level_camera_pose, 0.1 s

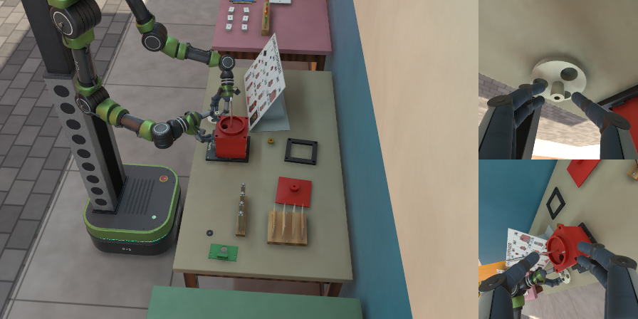R -103 1281 1344, 67 62 41, -38 76 -53, 58, tips 0 -38 145, 12 37 147, -12 37 146. L -103 1495 1678, -36 91 -20, 49 0 -87, 40, tips 0 29 146, 12 -28 146, -12 -28 147. Base. Camera 1538, 0 74 68, 100 0 0
R474820586567562541462576447058t500500500i500500500m500500500 L474874669464591480549500413040t500500500i500500500m500500500 B500500500

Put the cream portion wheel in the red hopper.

L474875669465591480549500413040i500499500
